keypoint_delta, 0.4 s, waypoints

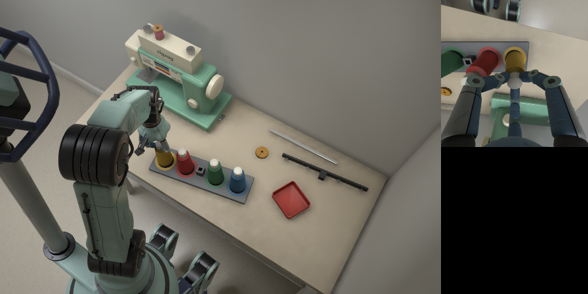R -225 1091 572, 0 100 0, -62 0 78, 18, tips 0 -17 145, 15 9 144, -14 9 144. Base. Camera 1230, -3 89 46, 100 3 0

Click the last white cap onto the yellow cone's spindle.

R500496499492500511509501489t500515493i481489490m517489491
